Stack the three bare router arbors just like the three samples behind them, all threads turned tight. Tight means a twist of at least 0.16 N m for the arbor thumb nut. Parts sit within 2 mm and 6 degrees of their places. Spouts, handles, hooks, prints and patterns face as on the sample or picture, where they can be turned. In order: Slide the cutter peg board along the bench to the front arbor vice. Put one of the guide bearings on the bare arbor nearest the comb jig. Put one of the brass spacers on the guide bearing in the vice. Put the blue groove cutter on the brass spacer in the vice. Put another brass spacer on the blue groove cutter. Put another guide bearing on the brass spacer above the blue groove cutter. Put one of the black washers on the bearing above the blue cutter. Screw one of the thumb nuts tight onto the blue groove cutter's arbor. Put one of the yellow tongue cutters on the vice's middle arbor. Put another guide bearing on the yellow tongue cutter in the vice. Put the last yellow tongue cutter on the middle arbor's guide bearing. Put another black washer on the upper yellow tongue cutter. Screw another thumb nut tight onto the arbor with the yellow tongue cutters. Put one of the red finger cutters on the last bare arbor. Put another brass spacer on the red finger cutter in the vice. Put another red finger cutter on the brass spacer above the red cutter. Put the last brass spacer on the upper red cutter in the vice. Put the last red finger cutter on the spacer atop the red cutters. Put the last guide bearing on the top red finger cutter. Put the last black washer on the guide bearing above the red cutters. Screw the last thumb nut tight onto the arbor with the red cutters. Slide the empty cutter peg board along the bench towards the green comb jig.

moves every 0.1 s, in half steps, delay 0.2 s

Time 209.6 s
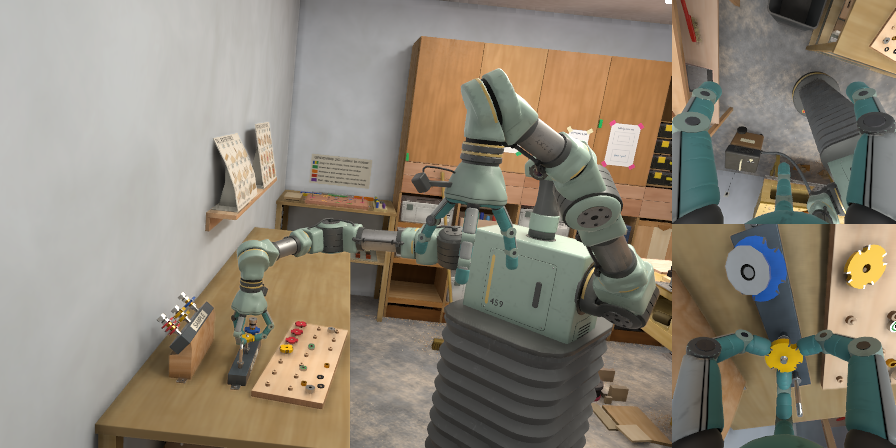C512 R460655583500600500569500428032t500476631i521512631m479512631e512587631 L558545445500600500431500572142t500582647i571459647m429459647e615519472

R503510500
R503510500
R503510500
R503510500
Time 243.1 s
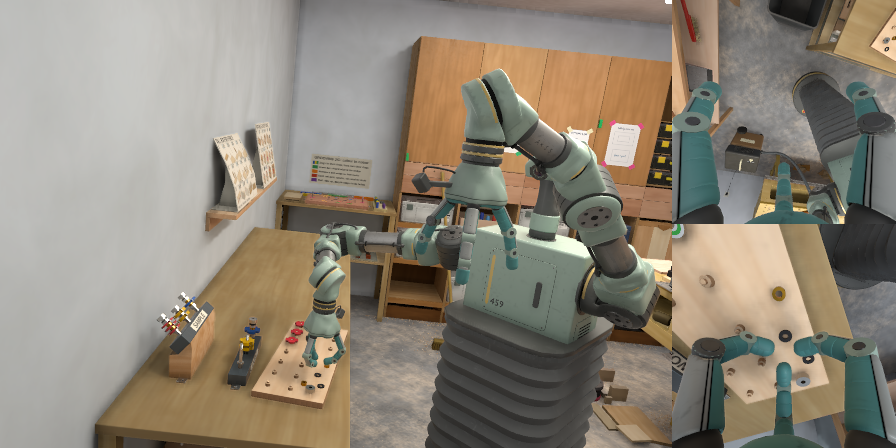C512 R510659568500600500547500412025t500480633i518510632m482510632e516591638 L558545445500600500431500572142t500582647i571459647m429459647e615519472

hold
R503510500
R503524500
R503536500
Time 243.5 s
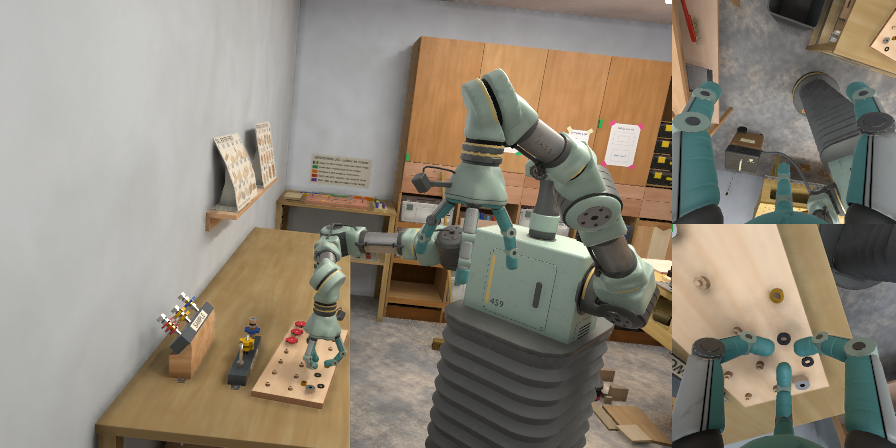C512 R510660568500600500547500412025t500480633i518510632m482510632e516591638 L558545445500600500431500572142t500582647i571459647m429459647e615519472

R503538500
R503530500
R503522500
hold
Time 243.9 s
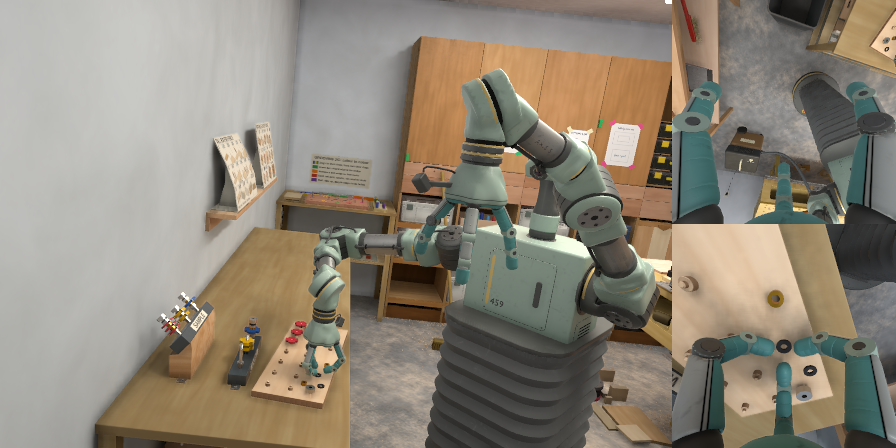C512 R510666568500600500547500412025t500480633i518510632m482510632e516594637 L558545445500600500431500572142t500582647i571459647m429459647e615519472

hold
hold
Rt500504500i497498500m503498500
Rt500505500m504498500
Ri496498500
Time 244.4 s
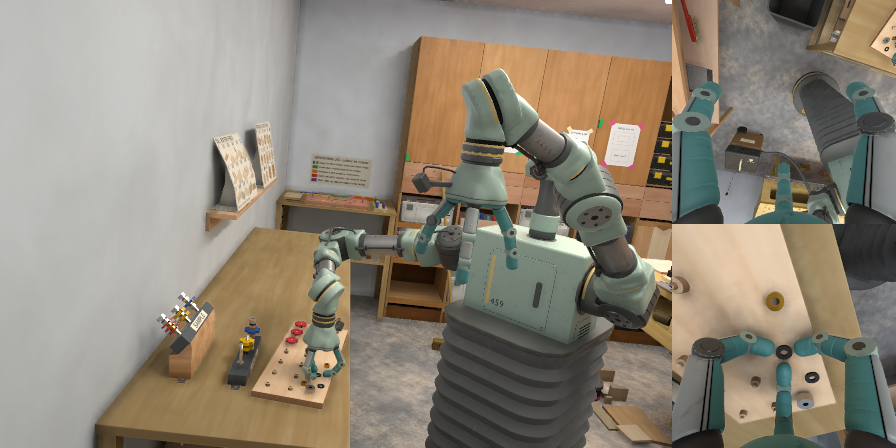C512 R510667568500600500547500412022t500482632i517510632m483509632e516594637 L558545445500600500431500572142t500582647i571459647m429459647e615519472

Rt500504501i496498501m504498501
Rt500503501i496498501m504498501
Rt500503500i496498500
Rt500500499i499500499m501500499
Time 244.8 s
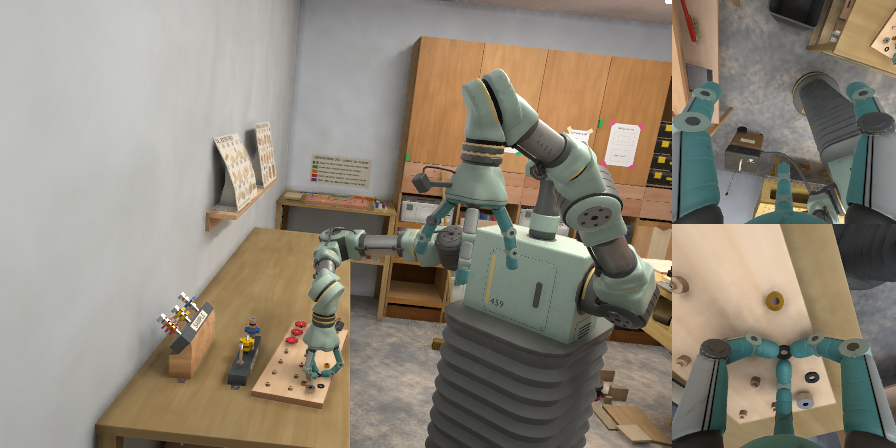C512 R510667568500600500547500412014t500486633i513508633m487508633e516594637 L558545445500600500431500572142t500582647i571459647m429459647e615519472

Rt500502498i497498497m503498497
Ri496498497m504498497
R504488501
R503472503
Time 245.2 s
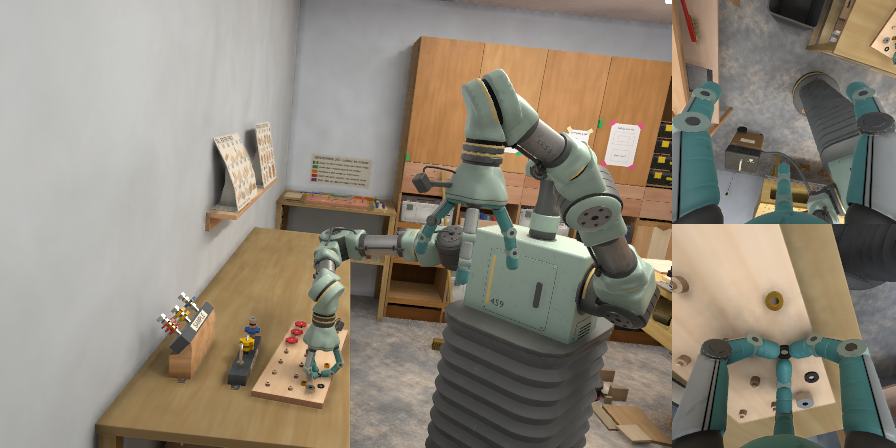C512 R510667568500600500547500412013t500486632i513508632m487507632e516594637 L558545445500600500431500572142t500582647i571459647m429459647e615519472

R499440501
R493408502
R472388507
R446382516
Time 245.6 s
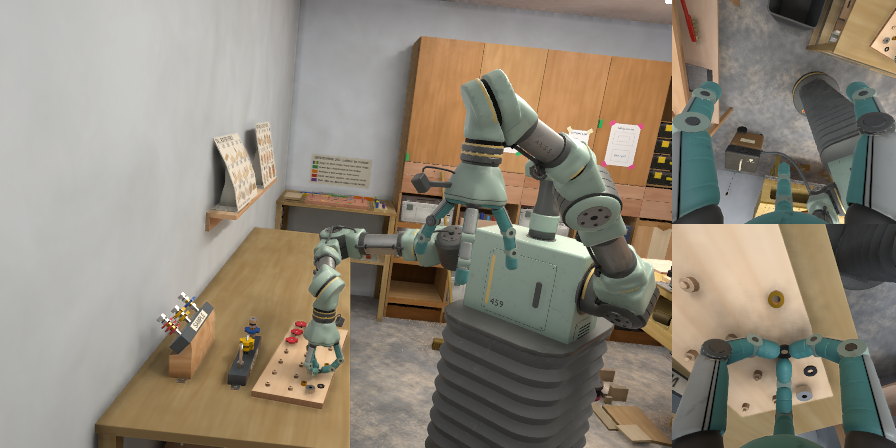C512 R509660568500600500547500412013t500486632i513508632m488507632e516592638 L558545445500600500431500572142t500582647i571459647m429459647e615519472

R412400527
R389422532
R371450540
R362470541
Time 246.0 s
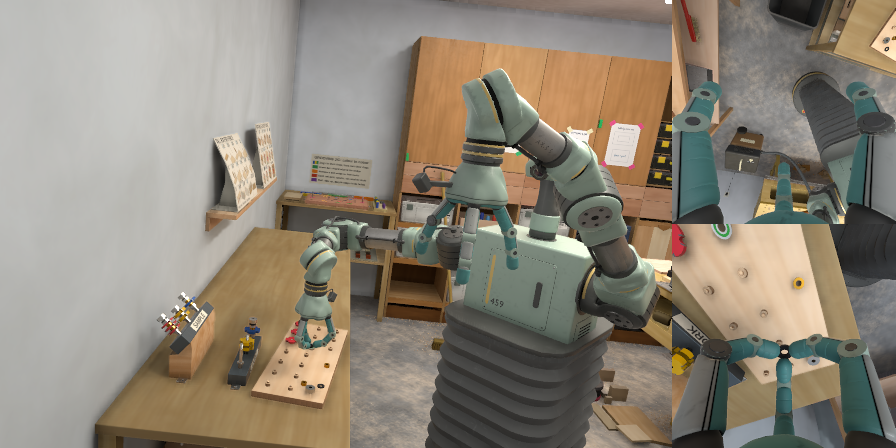C512 R498645571500600500547500412013t500486632i513508632m488507632e516585640 L558545445500600500431500572142t500582647i571459647m429459647e615519472

R358484543
R358492543
R368502541
R386510535
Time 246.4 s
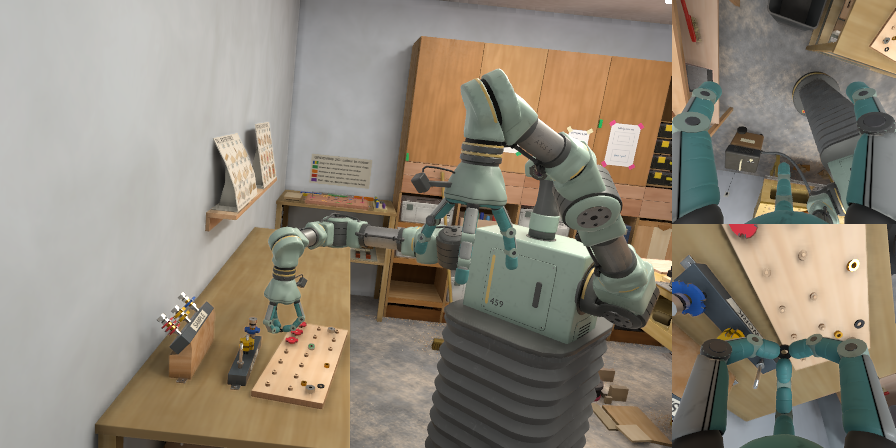C512 R476641578501600499547499412013t500486632i513508632m488507632e515584637 L558545445500600500431500572142t500582647i571459647m429459647e615519472

R419522525
R454530515
R482526508
Ri497497498m503498498
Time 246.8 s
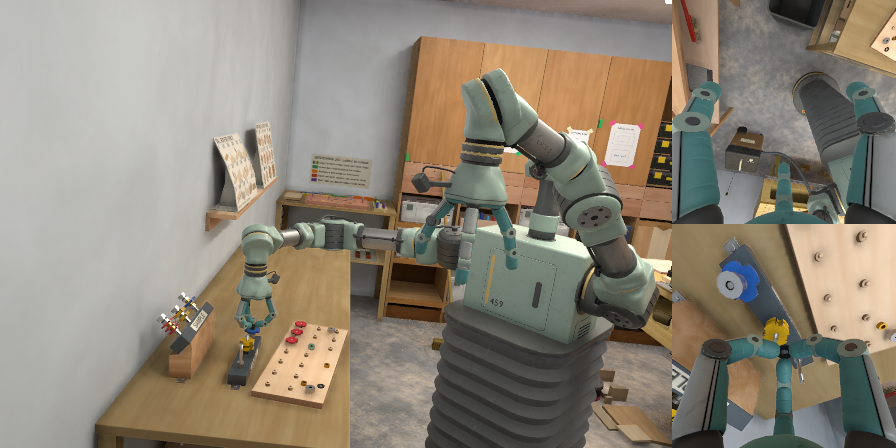C512 R460645583501600500547499412013t500486632i513508632m488507632e512585632 L558545445500600500431500572142t500582647i571459647m429459647e615519472

hold
hold
hold
hold
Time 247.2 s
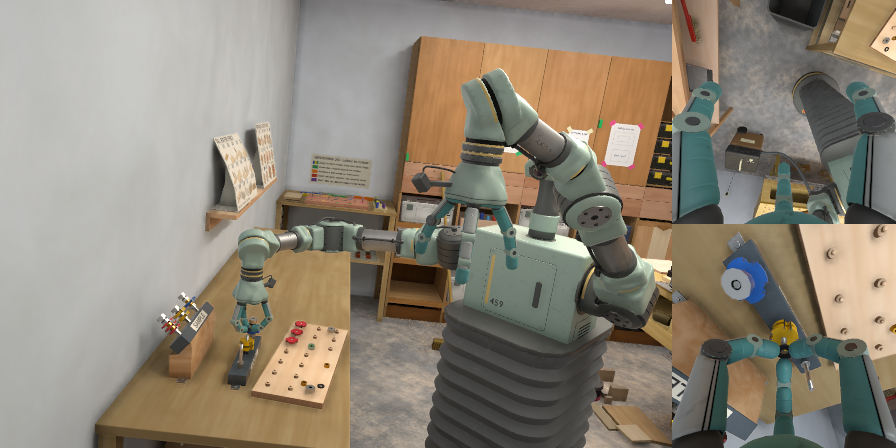C512 R460646583500600500547500412013t500486632i513507632m488507632e512586631 L558545445500600500431500572142t500582647i571459647m429459647e615519472

R503500500
R503504500
R501508499
R501510499
R503510500
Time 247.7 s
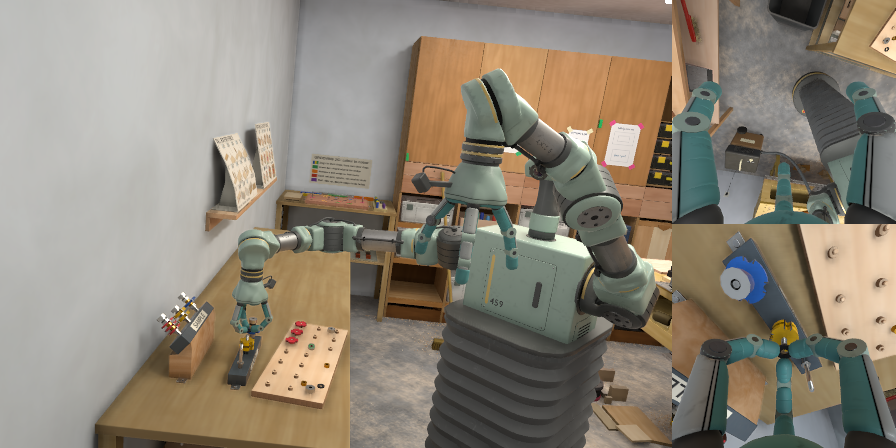C512 R460647583500600500547500412013t500486632i513507632m488507632e512587631 L558545445500600500431500572142t500582647i571459647m429459647e615519472

R503512500
R503510500
R503512500
R504510498
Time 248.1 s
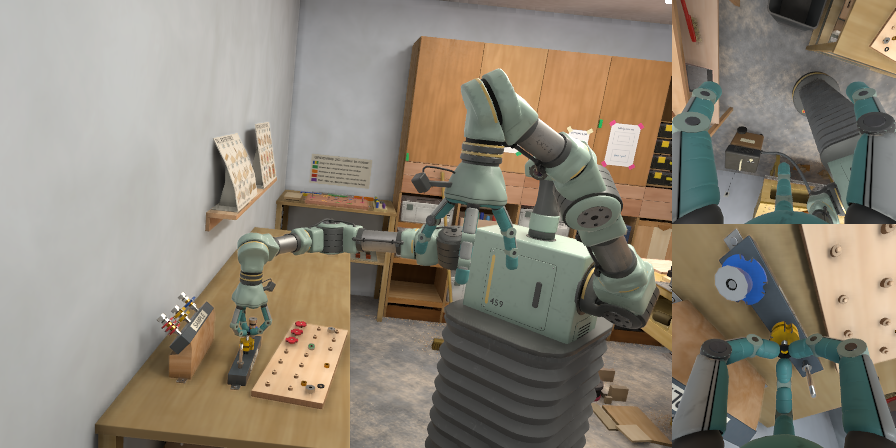C512 R459649583500600500547500412013t500486632i513507632m488507632e512588631 L558545445500600500431500572142t500582647i571459647m429459647e615519472

R504512498
R503512500
R503512500
R503508500
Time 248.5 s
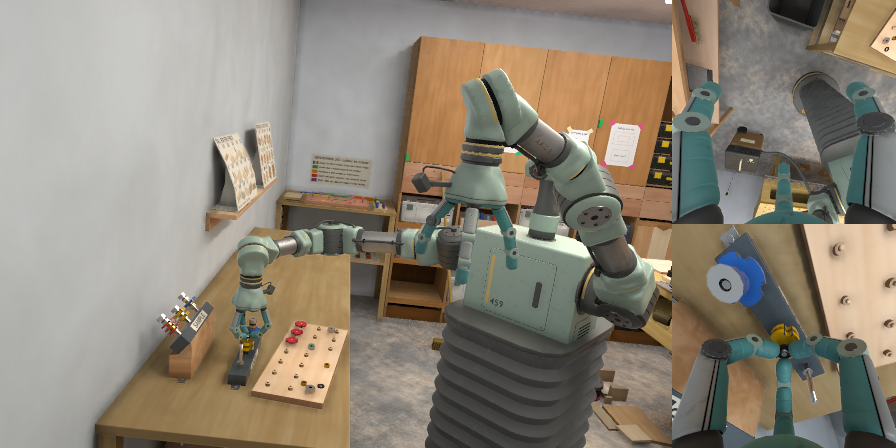C512 R459652583500600500547500412013t500486632i513507632m488507632e512589631 L558545445500600500431500572142t500582647i571459647m429459647e615519472

hold
hold
hold
Rt500501499i498499499m501499499
Rt500501500i499500500m501500500
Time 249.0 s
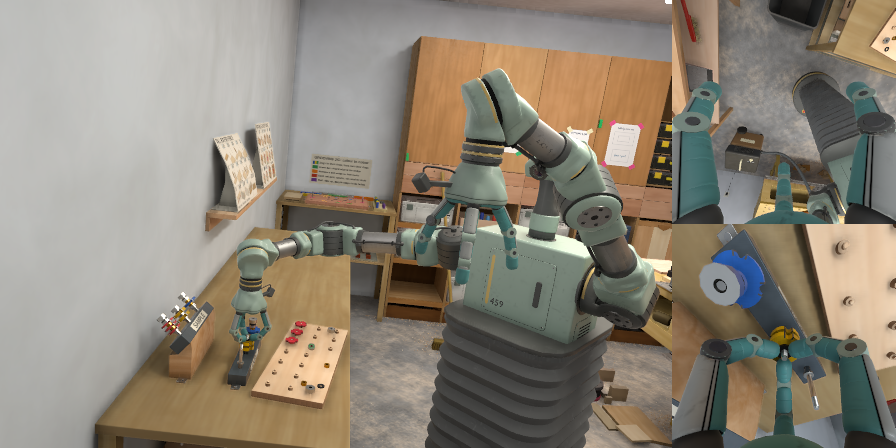C512 R459653583500600500547500412013t500486632i513507632m488507632e512589631 L558545445500600500431500572142t500582647i571459647m429459647e615519472

Rt500498500i501501500m499501500
Rt500497500i503502500m497502500
Rt500495500i504502500m496502500
Rt500492500i506504500m493504500
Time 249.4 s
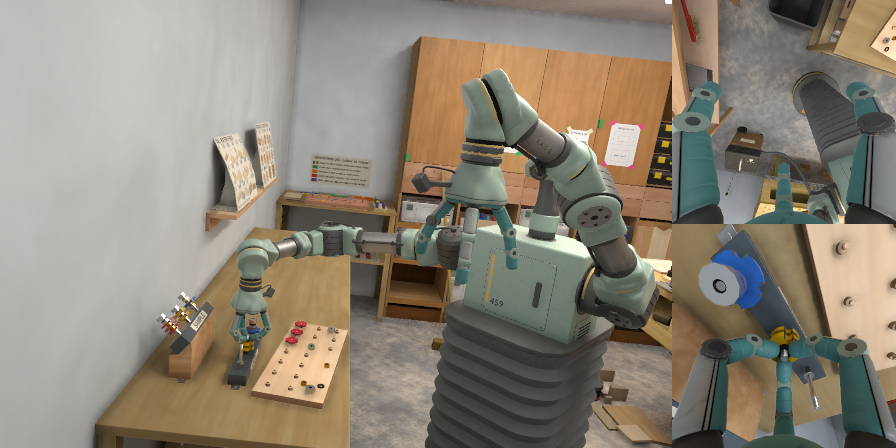C512 R459653583500600500547500412017t500484632i514508632m487508632e512589630 L558545445500600500431500572142t500582647i571459647m429459647e615519472

Rt500494500
hold
hold
hold
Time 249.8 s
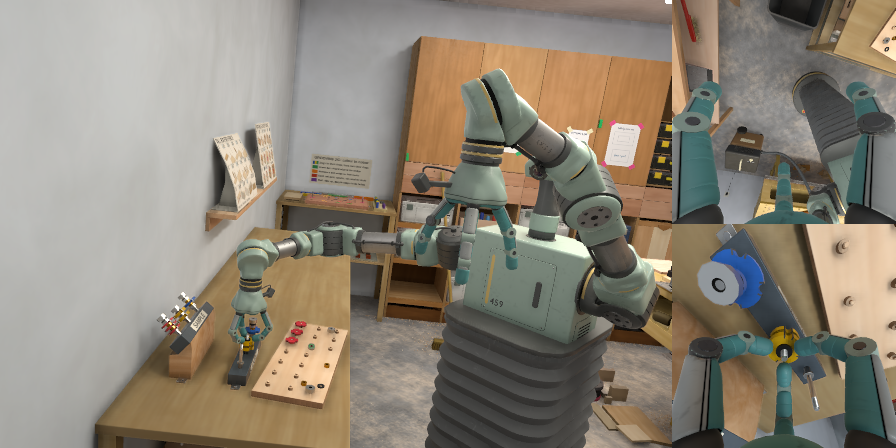C512 R459653583500600500547500412030t500477632i520511632m480511632e512589631 L558545445500600500431500572142t500582647i571459647m429459647e615519472

R504484501
R504462501501498501500
R511442494501494501500
R526432483500490500500
R550440464500482500500e497474500
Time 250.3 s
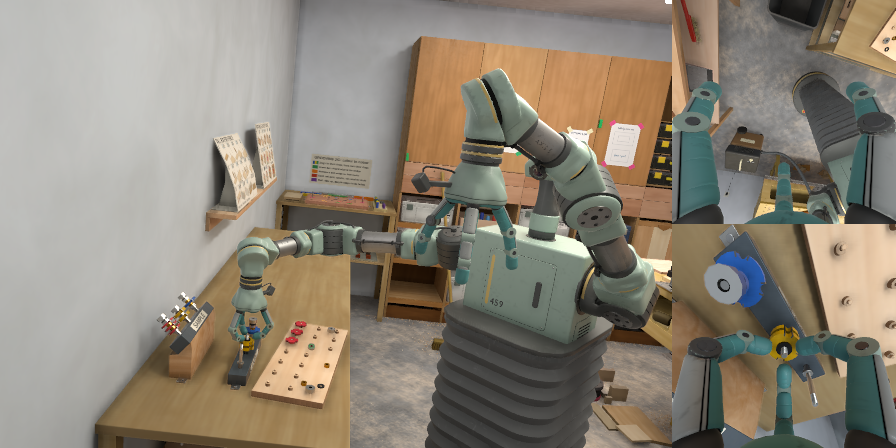C512 R460648583500600500549500413030t500477632i520511632m480512632e512588631 L558545445500600500431500572142t500582647i571459647m429459647e615519472

R576458444500476500500
R599476427500472500500
R613488415500470500500
R619498411500468500500
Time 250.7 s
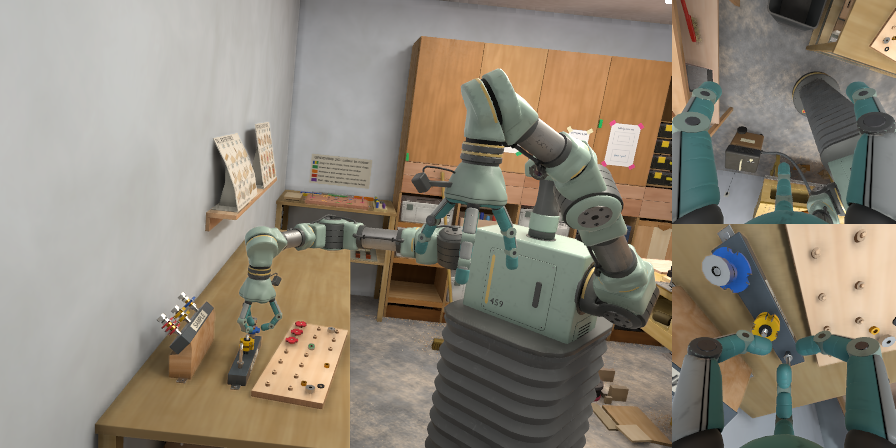C512 R471642574499600500559501419030t500477632i520511632m480512632e512584632 L558545445500600500431500572142t500582647i571459647m429459647e615519472

R621504409501468499500
R621514412500468497500
R619524414500468497500
R613542418499468499500
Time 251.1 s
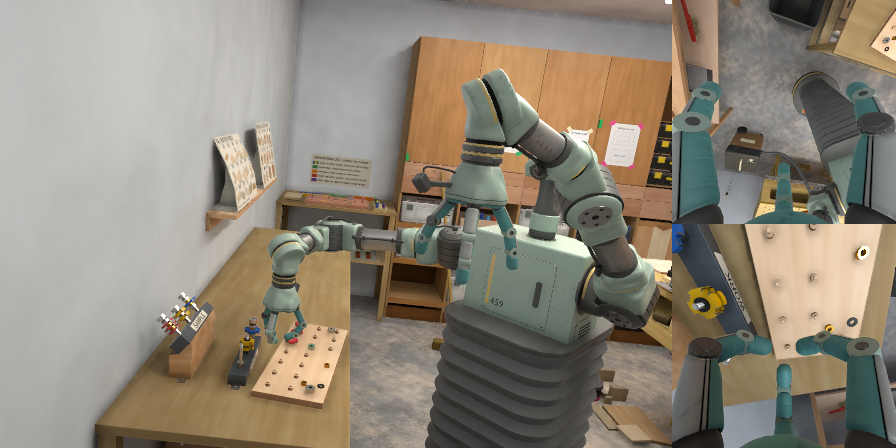C512 R486643561499600501570501429030t500477632i520511632m480512632e511586627 L558545445500600500431500572142t500582647i571459647m429459647e615519472

R600562426500468500500
R580574443500472500500
R554574463500478500500
R531560480499486499500
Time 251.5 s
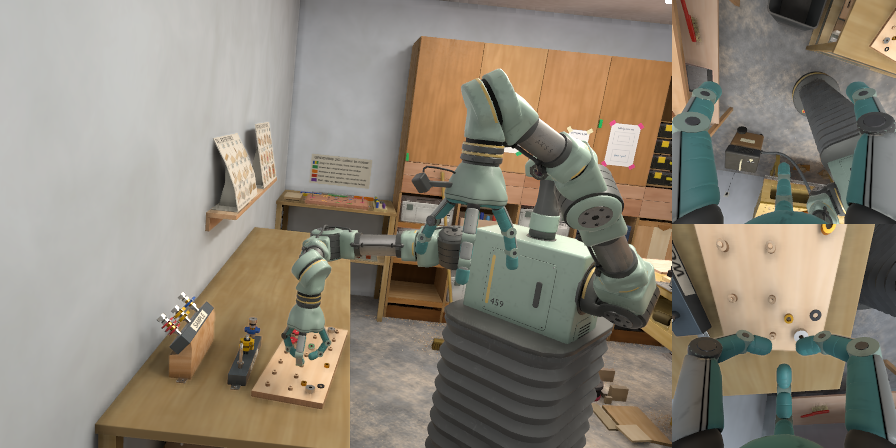C512 R503653548500600501582501443030t500477632i520511632m480512632e509592619 L558545445500600500431500572142t500582647i571459647m429459647e615519472

hold
R507516498
hold
hold
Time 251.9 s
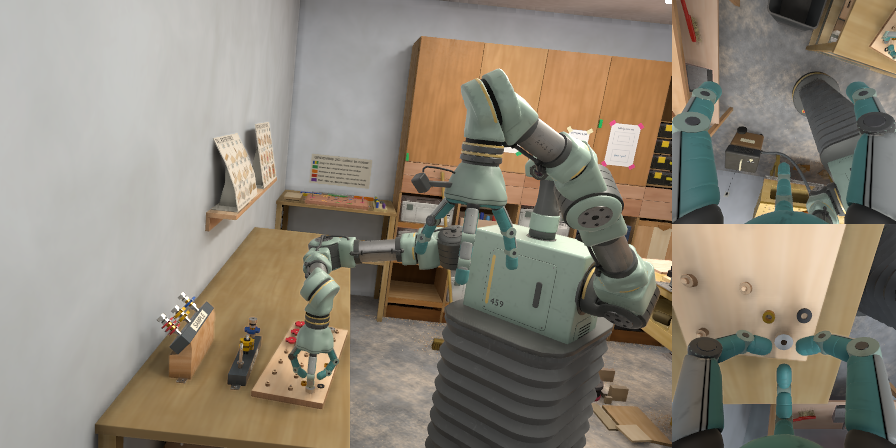C512 R505659547500600500585500447030t500477632i520511632m480512632e509596617 L558545445500600500431500572142t500582647i571459647m429459647e615519472

hold
R503510500
R503522500
R503532500
R503534500
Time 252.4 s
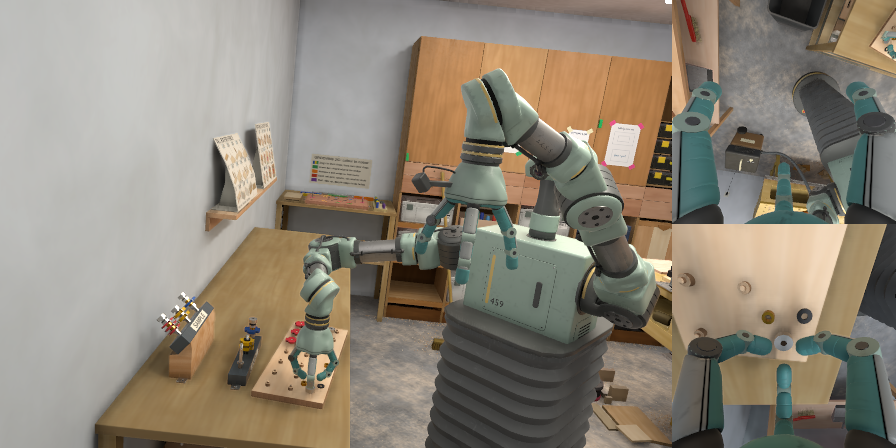C512 R505660547500600500585500447030t500477632i520511632m480512632e509597617 L558545445500600500431500572142t500582647i571459647m429459647e615519472

R503526500
R503520500
hold
hold
